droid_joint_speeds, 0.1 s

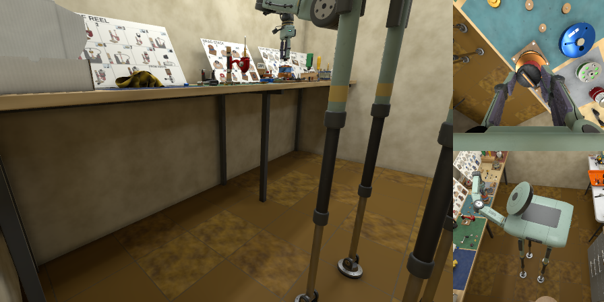R joints 2 109 91 65 72 98 -132, 725 -365 931, -1 1 -100, 89 -45 -1, 45. Torso joints 587. Base. Camera -223 732 802, 78 -55 -30, -58 -81 -2

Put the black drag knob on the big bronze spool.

[0.04, -0.05, 0.04, -0.03, 0.03, -0.04, 0.01, 0.68, 0.001, 0.000, 0.000, 0.00]
